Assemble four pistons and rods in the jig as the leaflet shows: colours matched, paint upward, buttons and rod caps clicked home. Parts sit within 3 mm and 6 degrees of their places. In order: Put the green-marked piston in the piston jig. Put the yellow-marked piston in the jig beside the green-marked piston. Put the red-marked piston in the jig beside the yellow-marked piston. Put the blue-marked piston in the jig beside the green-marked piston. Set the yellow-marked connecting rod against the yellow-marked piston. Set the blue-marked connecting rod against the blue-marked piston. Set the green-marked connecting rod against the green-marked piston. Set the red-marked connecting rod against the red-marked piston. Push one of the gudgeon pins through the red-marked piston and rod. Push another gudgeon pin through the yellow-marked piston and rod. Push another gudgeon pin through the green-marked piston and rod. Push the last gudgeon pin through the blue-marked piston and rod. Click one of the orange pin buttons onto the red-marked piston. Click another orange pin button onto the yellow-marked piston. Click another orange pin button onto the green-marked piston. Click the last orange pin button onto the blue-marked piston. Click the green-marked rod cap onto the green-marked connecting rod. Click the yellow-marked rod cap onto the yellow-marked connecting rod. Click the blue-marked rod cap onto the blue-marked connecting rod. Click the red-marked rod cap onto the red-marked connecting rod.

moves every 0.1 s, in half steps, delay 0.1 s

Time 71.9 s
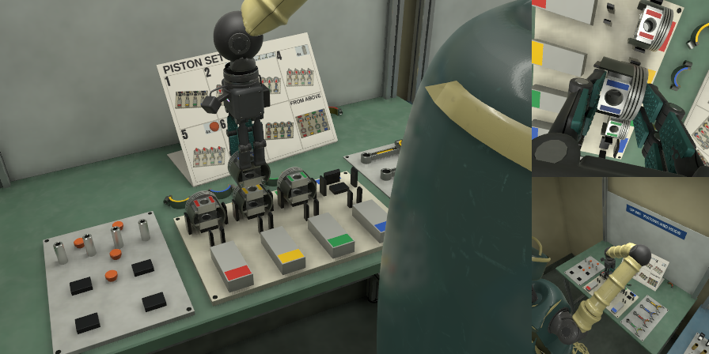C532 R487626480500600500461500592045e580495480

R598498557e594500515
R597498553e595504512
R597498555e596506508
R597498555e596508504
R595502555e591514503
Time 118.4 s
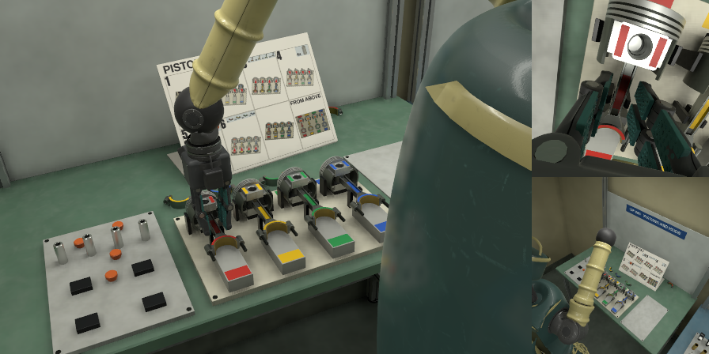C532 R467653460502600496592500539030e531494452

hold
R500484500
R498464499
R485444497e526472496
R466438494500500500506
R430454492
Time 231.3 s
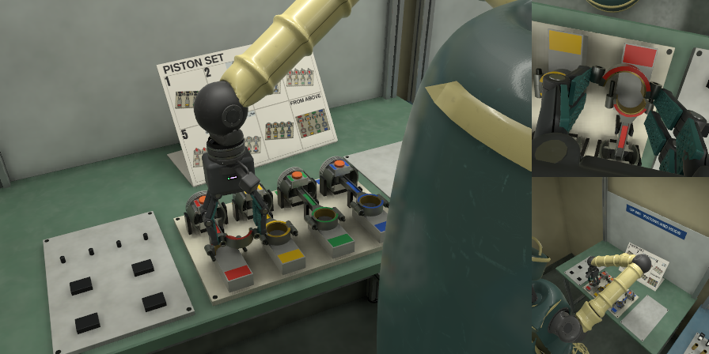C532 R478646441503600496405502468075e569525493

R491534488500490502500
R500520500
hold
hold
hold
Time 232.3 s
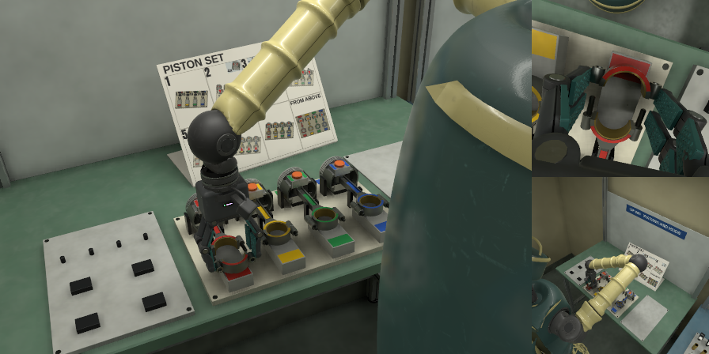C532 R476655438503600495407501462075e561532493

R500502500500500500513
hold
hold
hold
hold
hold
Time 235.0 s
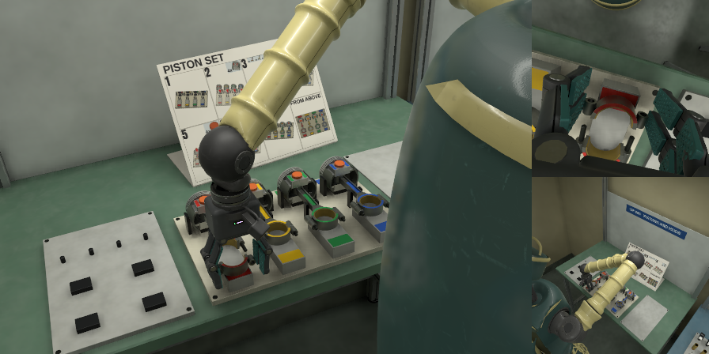C532 R480656429500600500408500461075e556528490

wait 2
R500500502
R497500505e505506503
R496500509e505506503
R496500511e505502503
R494500510e505500503
R496498509e502504501
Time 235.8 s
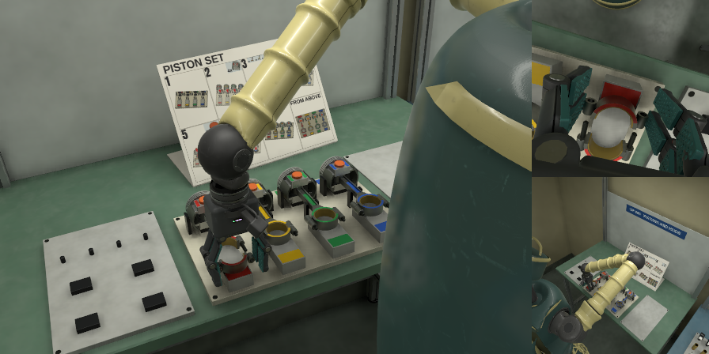C532 R479656430500600500408500461075e557529490

R496498509
R494500510
R496500509
R496498509
R496500509
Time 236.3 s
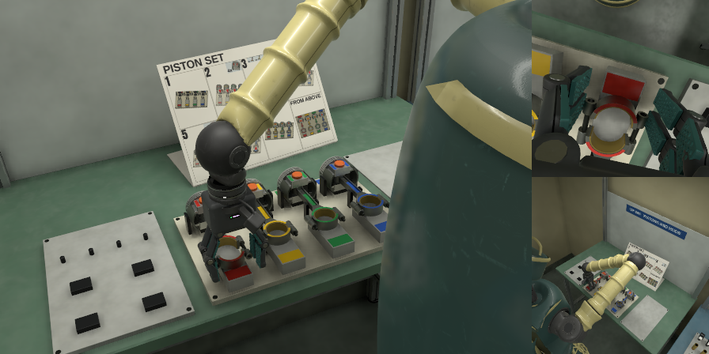C532 R478656433500600500408500461075e558530491

R496500509
R495498512
R495498512
R496498509
R496498509
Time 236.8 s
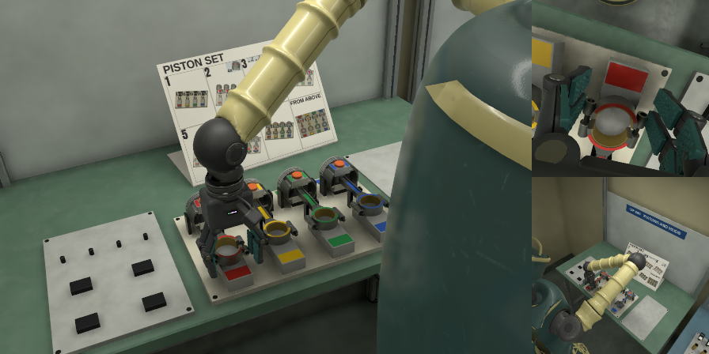C532 R477656436500600500408500461075e559530491

R496498509
R496498509
R496500509e505504503
R496498509e505506503
R496498509e502504501
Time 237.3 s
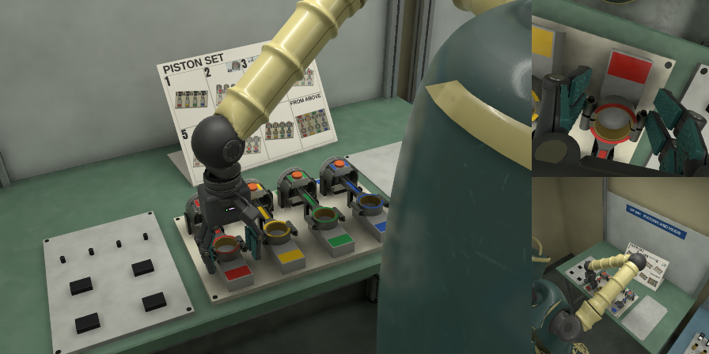C532 R476656438500600500408500461075e559530492

R495498512e502500501
R493498514e502500501
hold
hold
R497500507
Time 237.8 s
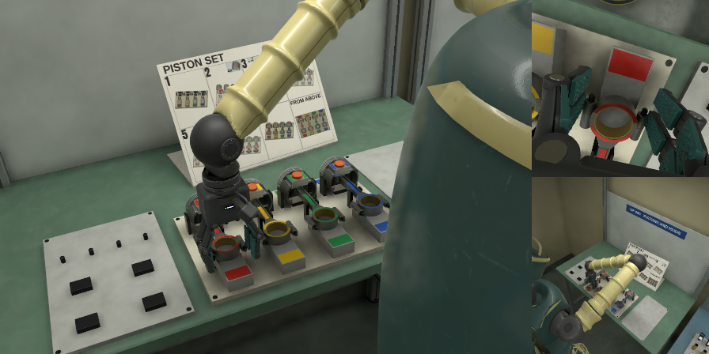C532 R476656439500600499408500461075e560531492

R500500502
R500498500
R500498500502502501513
hold
hold
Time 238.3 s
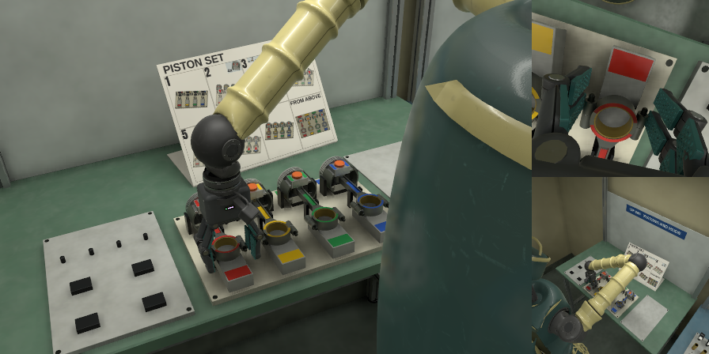C532 R476656439500600500408500461081e560531492

hold
hold
hold
R500486500
R500470500
R500448498e518472496
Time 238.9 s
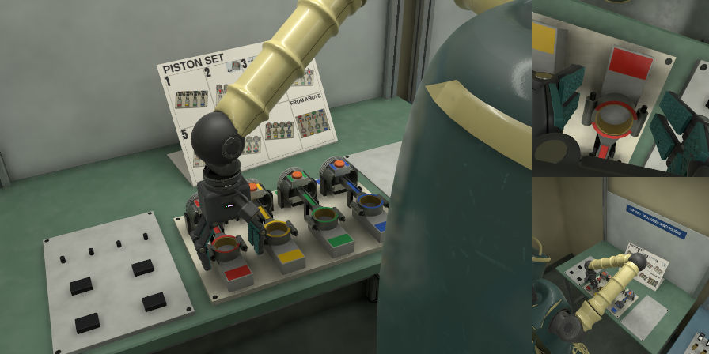C532 R476654439499600500408500462088e560529492

R500430498500498500524e526464496
R501416496e529456493
R504408491e533450490
R506406482e530452489
R507408478e527452485
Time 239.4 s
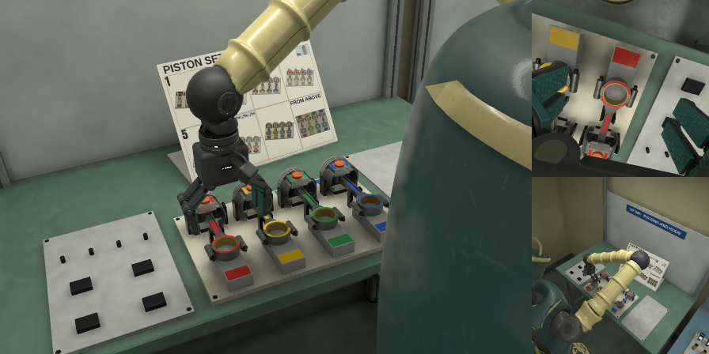C532 R476633438499600501408499461112e567519490

R509418477500502498500e525456486
R509430477e522464489
R506448484498500499500
R504468489
R501486494
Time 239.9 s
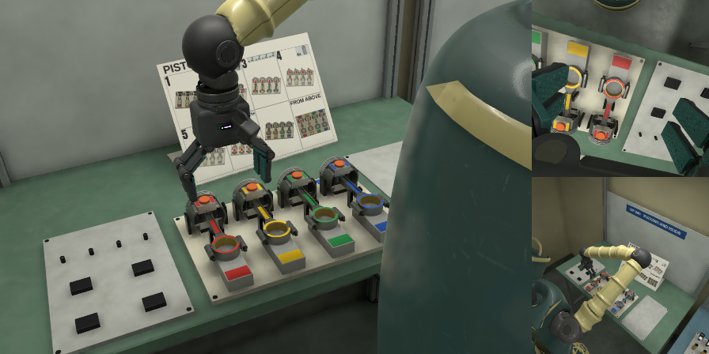C532 R479615433499600500408500462112e574508487

hold
hold
R500500500
hold
hold
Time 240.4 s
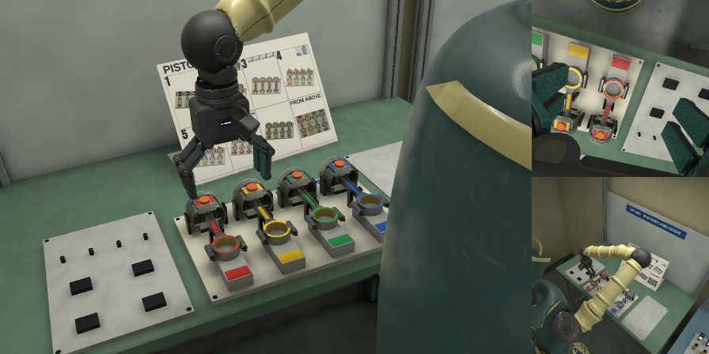C532 R479613432500600500408500462112e574507486

hold
hold
hold
hold
hold
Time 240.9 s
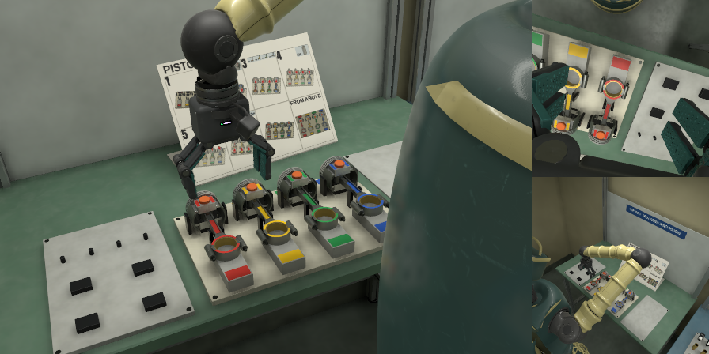C532 R479613432500600500408500462112e574507486

done
